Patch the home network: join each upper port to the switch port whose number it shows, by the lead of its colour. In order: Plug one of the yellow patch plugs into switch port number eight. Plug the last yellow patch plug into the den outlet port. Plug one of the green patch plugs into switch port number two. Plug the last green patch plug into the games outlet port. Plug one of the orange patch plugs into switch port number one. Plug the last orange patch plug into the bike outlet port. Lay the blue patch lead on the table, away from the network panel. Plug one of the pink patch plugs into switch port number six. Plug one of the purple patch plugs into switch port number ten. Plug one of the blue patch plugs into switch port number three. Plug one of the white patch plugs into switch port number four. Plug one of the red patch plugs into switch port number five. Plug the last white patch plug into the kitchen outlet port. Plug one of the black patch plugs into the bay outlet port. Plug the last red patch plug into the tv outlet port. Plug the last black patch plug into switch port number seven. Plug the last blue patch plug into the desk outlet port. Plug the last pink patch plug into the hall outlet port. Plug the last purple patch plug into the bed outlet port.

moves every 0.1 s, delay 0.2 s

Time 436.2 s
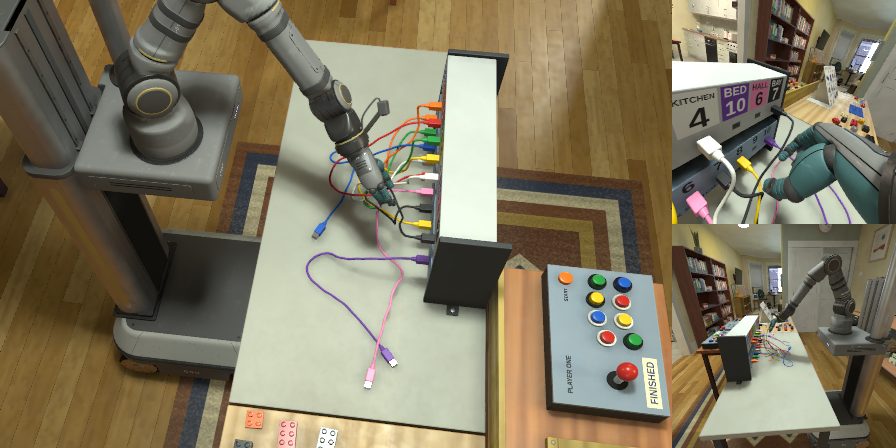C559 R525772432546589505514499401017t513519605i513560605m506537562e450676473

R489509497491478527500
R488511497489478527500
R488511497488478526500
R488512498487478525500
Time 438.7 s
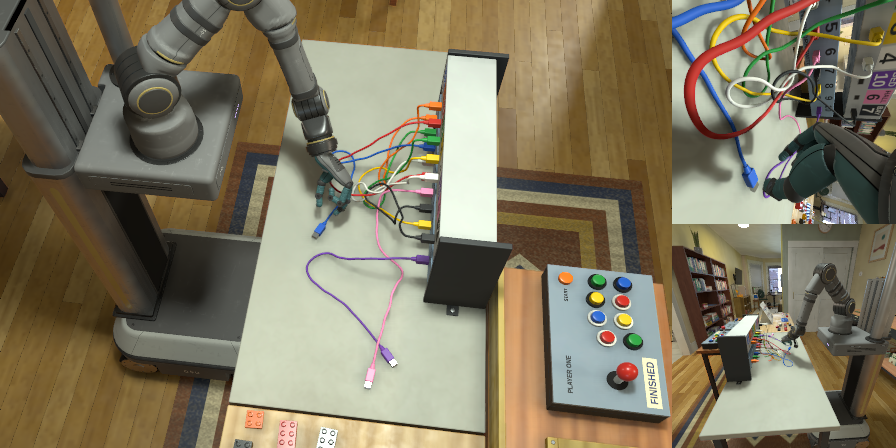C559 R496800442468579447586501449017t513519605i513560605m506537562e463689484

R493531486i500499500
R494528488t501505499i501496500m500500499
R496522492t500499500i500501500m500500501
R498513495t500504499i500497499m499500500
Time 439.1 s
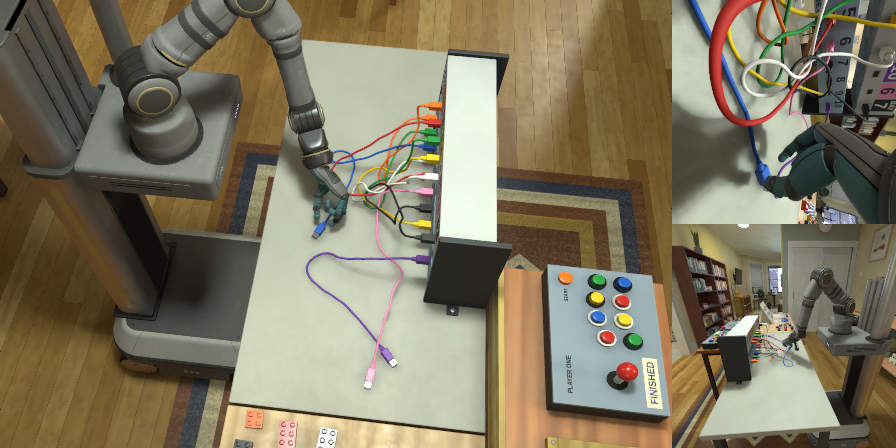C559 R494808438469579447586500449012t513523604i513558605m506537562e468696485

Rt500498500i499500500m499500501
R501504499
Rt500500501i500501501
Rt500503501i500497501
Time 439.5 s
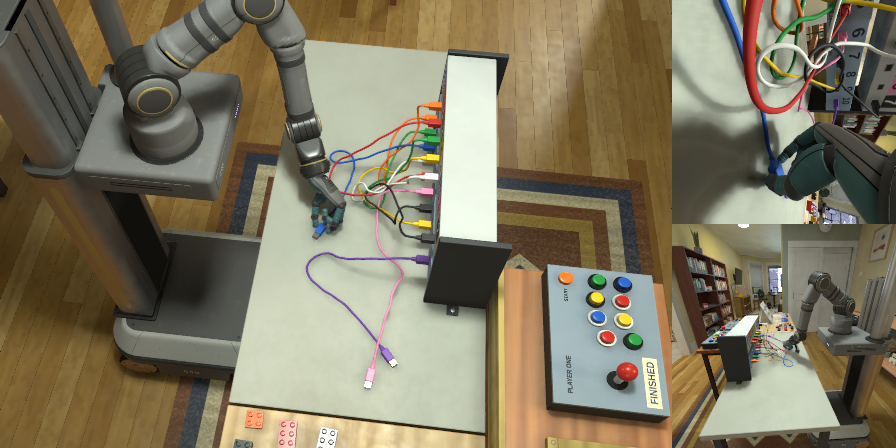C559 R493811437469579447586500449010t513524604i513556605m505537562e470699486

Ri500496500
Rt500505500i500495500
Rt501506500i501494500
Rt501506500i501495500
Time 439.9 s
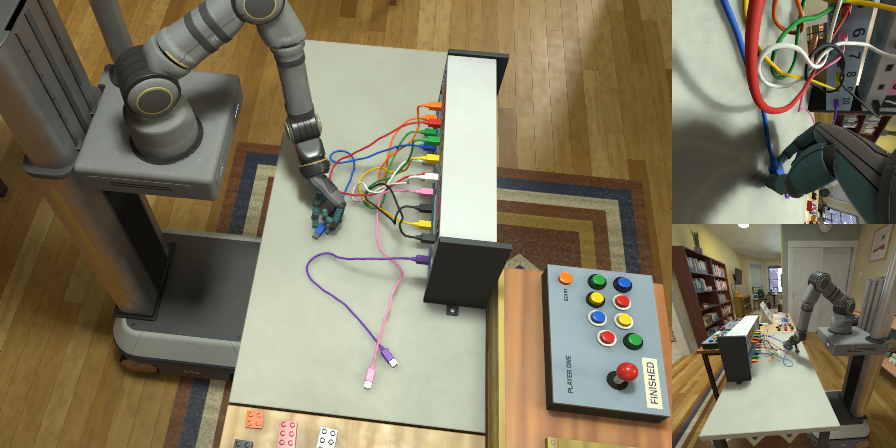C559 R493811437469579447586500449007t512525605i513554605m505537562e470699486

Rt501502499i500498499
Rt501505498i501494498m500500499
Rt501509496i501490496m501500497
Rt501509497i501492497
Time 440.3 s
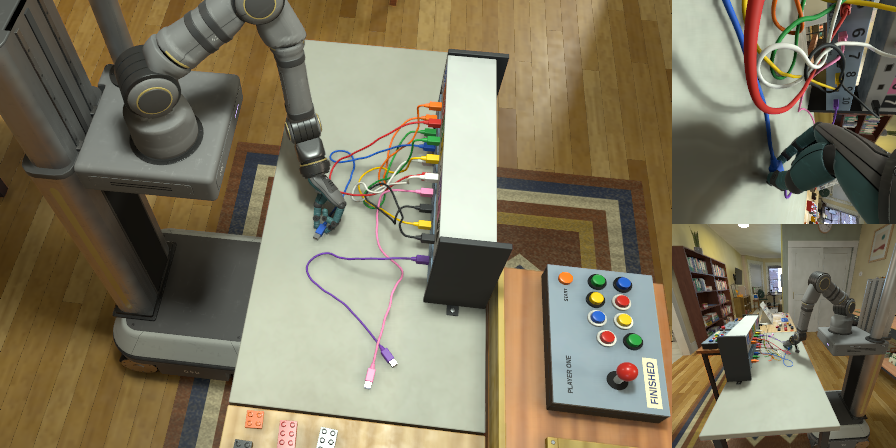C559 R493811437469579447586500449004t512528605i513552606m505537562e470699486

R501500500t501507498i501493498m500500497
R502494500t501505499i501495499m500500497
R502487499
R502481499m500500497
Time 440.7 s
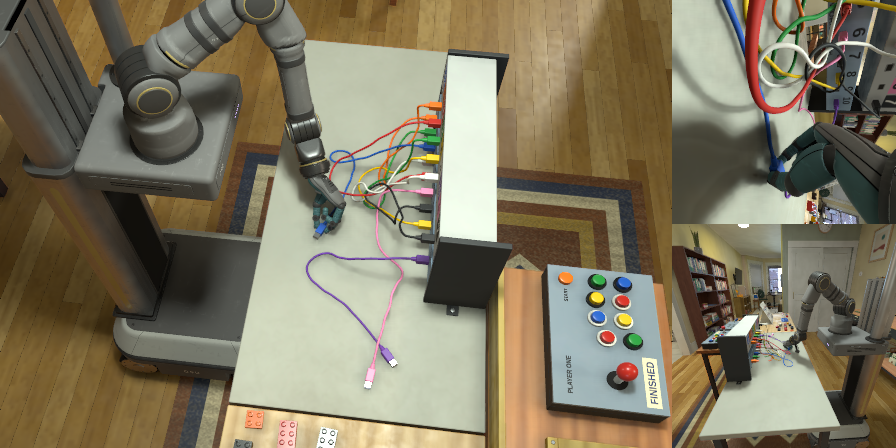C559 R493811437469579447586500449004t512528604i513552605m505537559e469698486

R501480499
R501486500
R501493499
hold
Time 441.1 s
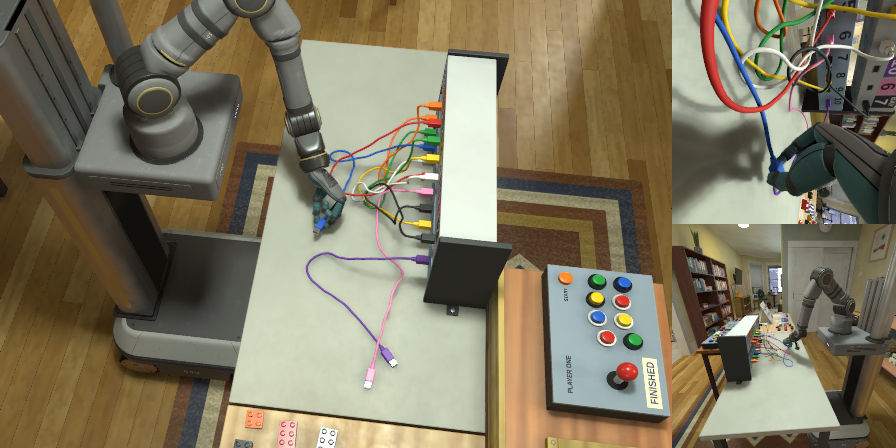C559 R493805437469579447586500450004t513528604i513552605m505537556e466693484

R502500499
hold
hold
R499500506500501500500
R496498514500503500500
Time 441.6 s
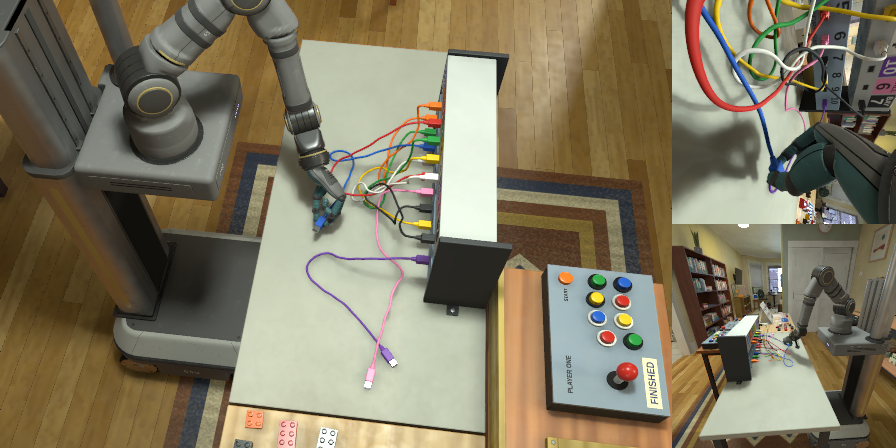C559 R493804437469579447586500449004t513528604i513552605m505537556e465692484

R491495527500507501500
R486493540499510501500
R482490550499513501500
R479489556499514501500
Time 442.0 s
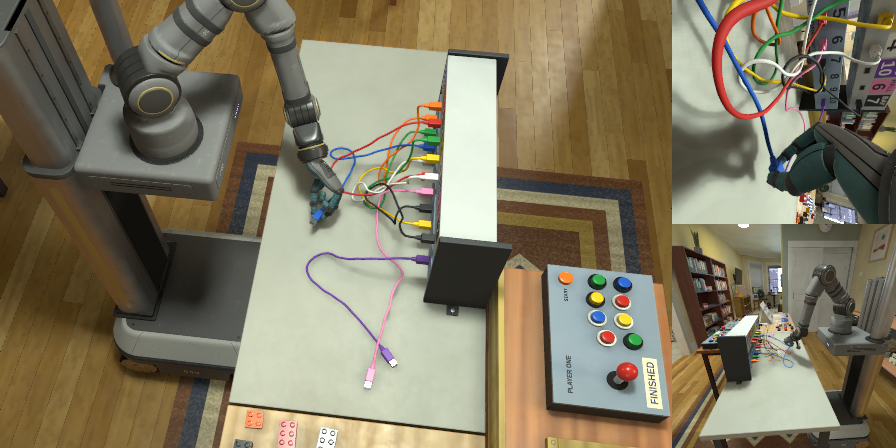C559 R490802444466579448583500445004t513528604i513552605m505537556e463690486

R480489558500513501500t500506498i501494498
R483489557500509502500t500507498i501493498m500500499
R494491551500500501500t500509497i501491497m500500498
R507492545501490500500t501510497
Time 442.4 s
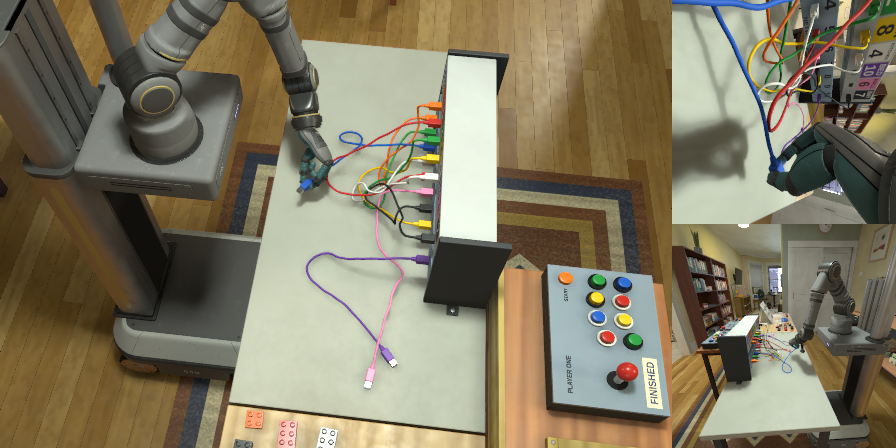C559 R484798462459578453575499434004t512528604i513551605m505537556e459688489

R520495539502480500500t501508498m500501498e483493512
R529496536502473499500t501504499i501495499
R535496534502468499500m500500501
R537496533503466499500
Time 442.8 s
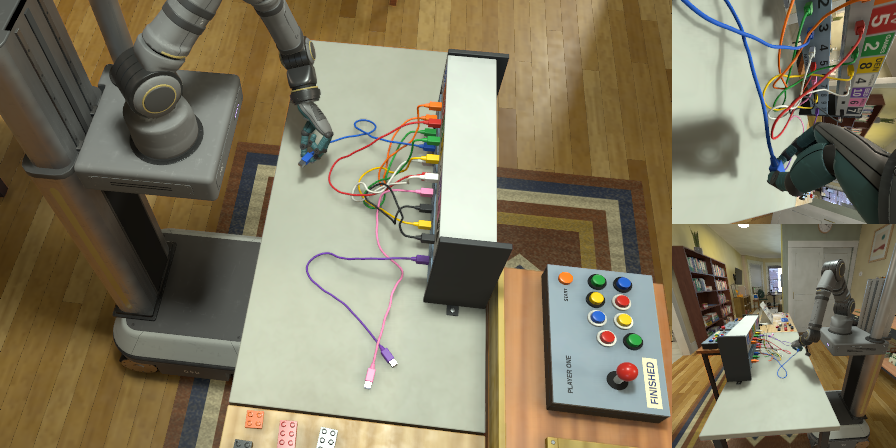C559 R488796475467579448585500447004t512528604i513551605m505538553e456687493

R538496532503465499500t500506498
R537497531503465499500t500507498i501493497
R537497531503465500500t500508498i501492497
R536496530503466500500t501508498i501491497m500500499
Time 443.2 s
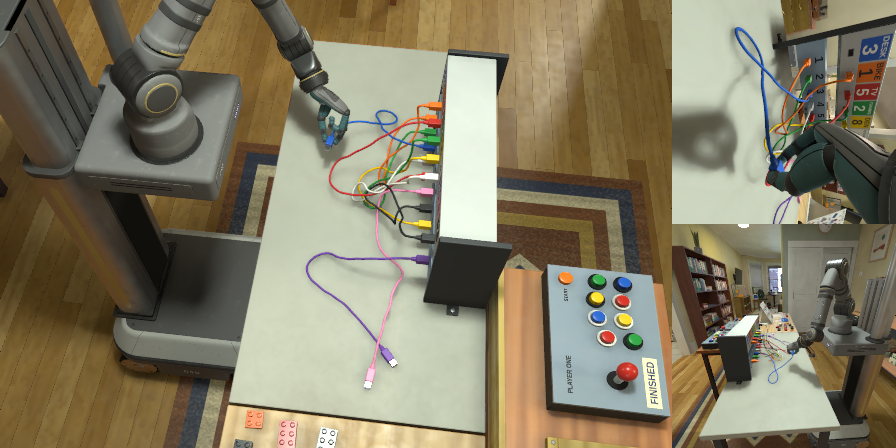C559 R502794487492581441599500487004t512528604i513552605m505537555e454686494

R536494529503466500500t501510497i501490497
R535491526504466500500t501511497i501489497m500501498
R533483521504465501500
R531475516503465501500
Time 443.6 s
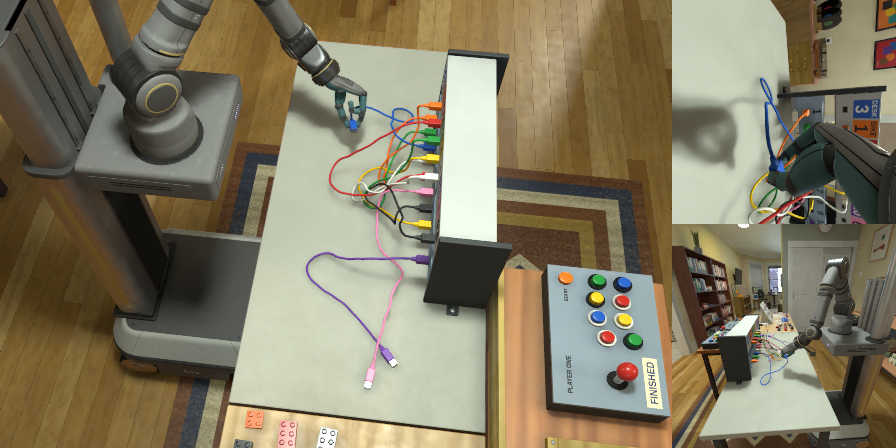C559 R513792495511582444598500520003t512528604i513551605m505537554e453685493

R529467511503465501500i502489496
R528463508503465501500
R527463504503465502500
R526467501502465502500
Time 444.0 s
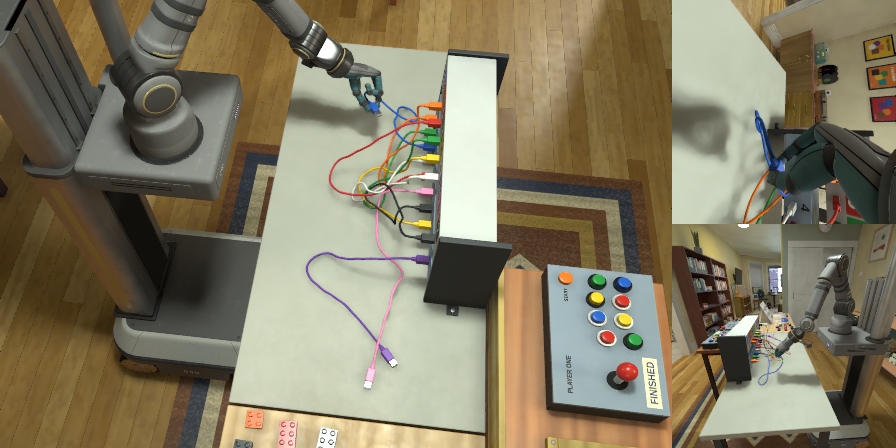C559 R523783501530584455583500555004t512528605i513551605m505538553e450679485

R523476497501467502500
R522485494500470502500
R521490492501471502500
R522492492501470502500
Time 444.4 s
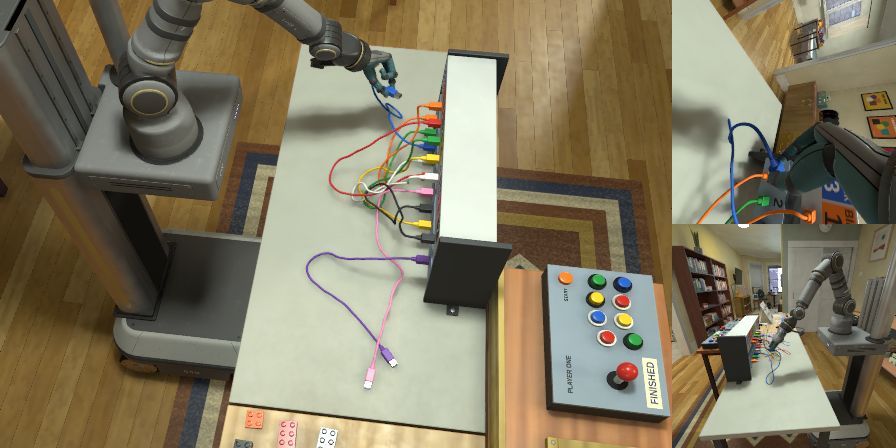C559 R530774501541586470558500581004t512528605i513551605m505538553e451677470

R526489491502469502500
R529487491502470501500
R531487490503475500500
R530491491503483499500
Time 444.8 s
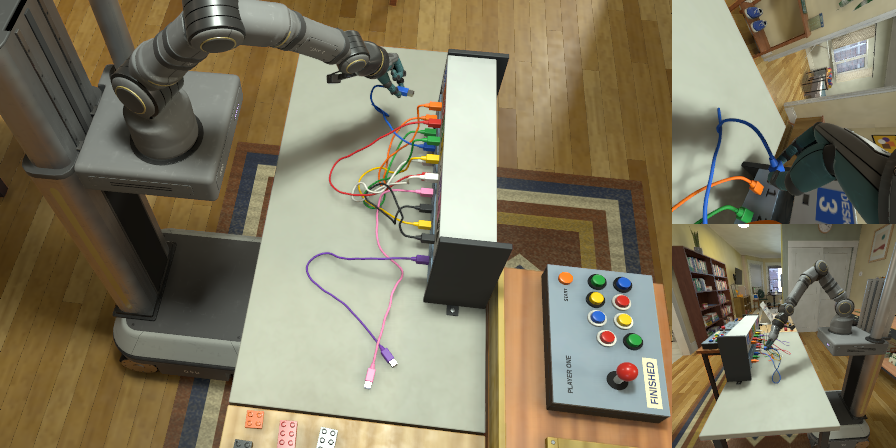C559 R537772499545588485528502596004t512528605i513551605m505538553e459687445

R526496493502490500500
R521499496501495500500
R515501498
Rt501509497i501491497
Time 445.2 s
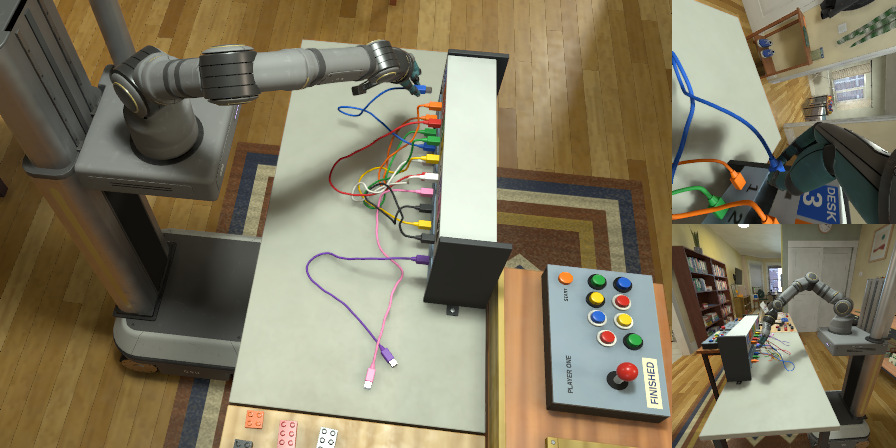C559 R545769497547588494513500599004t512528605i513551605m505538553e463698436

Rt501506498i501495498
Rt501505499i501496499m500499501
Rm500499502
Ri500495499
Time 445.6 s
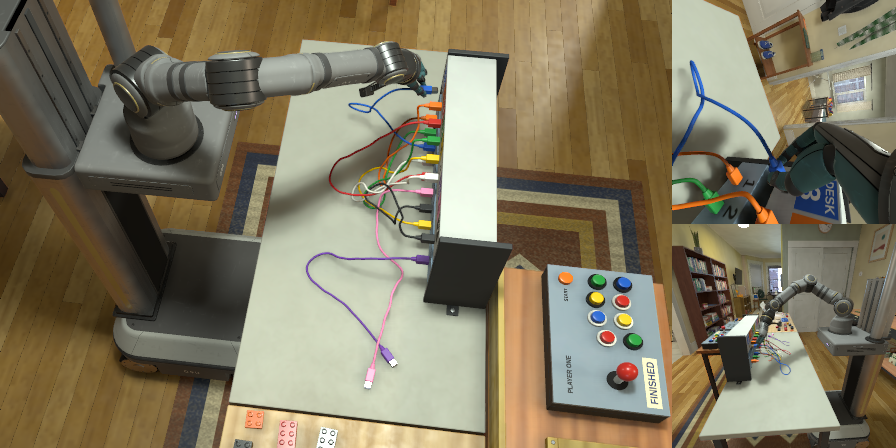C559 R546769497547588494512500599004t512528604i513552605m505538553e464700436

Rm500500502
hold
hold
hold
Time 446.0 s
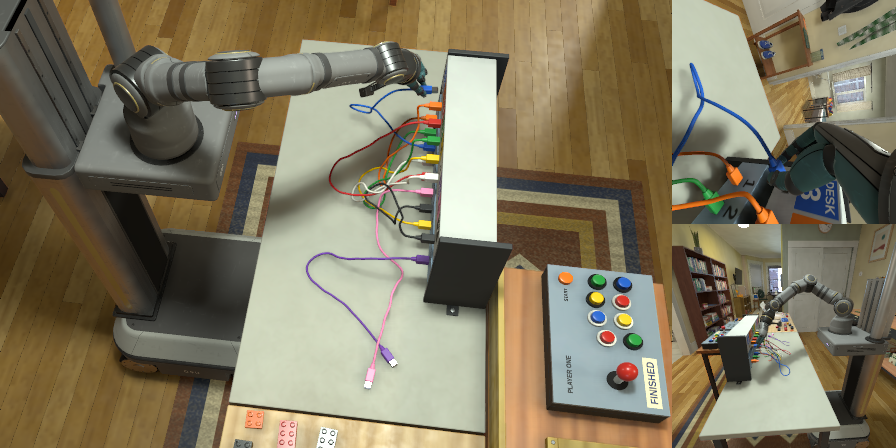C559 R546769497547588494512500599004t512528605i513552606m506537555e464700436

hold
hold
hold
hold
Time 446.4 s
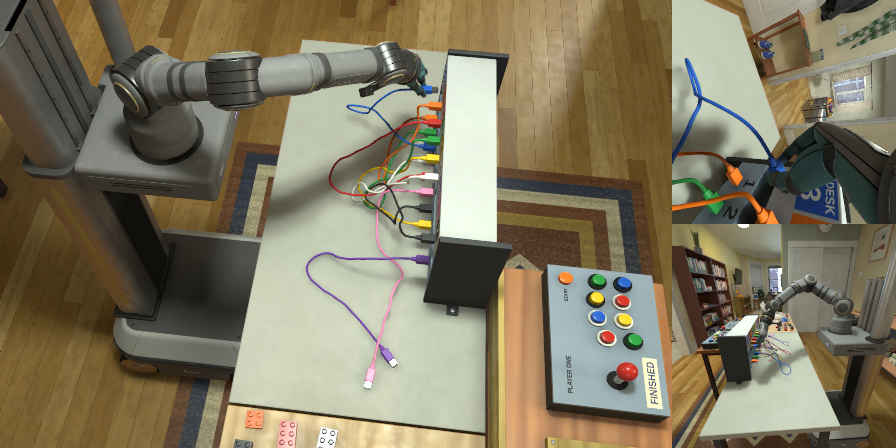C559 R546769497547588494512500599004t512528605i513552606m506537555e464700436

hold
hold
R505502500
R507502501
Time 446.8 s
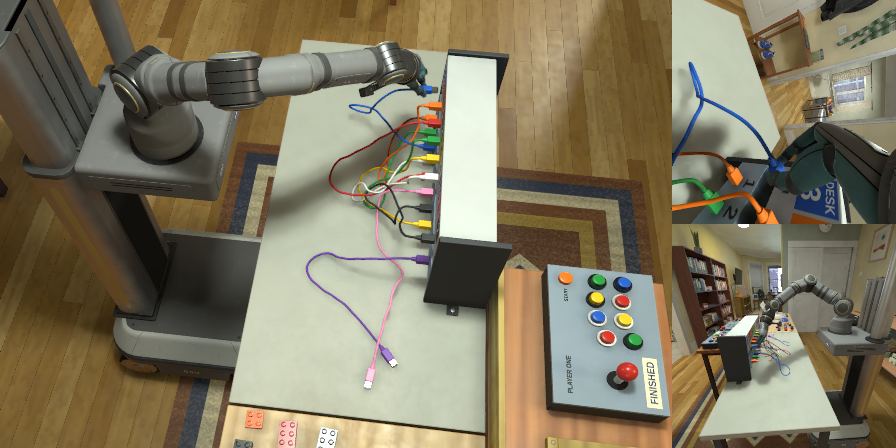C559 R546769497547588494512500599004t512528605i513552606m506537555e464700436

R510502501
R511502500
R511501499
R510501499
